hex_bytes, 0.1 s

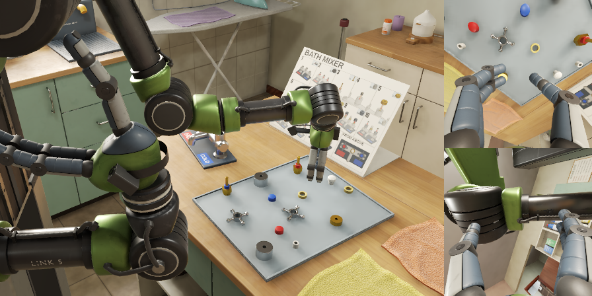R -192 203 421, -72 -69 -5, -69 72 -6, 126, tips 0 -75 146, 12 74 147, -12 74 147. L 246 674 969, -1 100 -1, 29 1 96, 39, tips 0 28 145, 12 -28 147, -12 -28 147. Base. Camera 1666, 0 53 85, 100 0 0

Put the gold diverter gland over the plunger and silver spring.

800800800800800800000800800800800800800800800800731781867800800800AF4800800800800800800800800800800800800
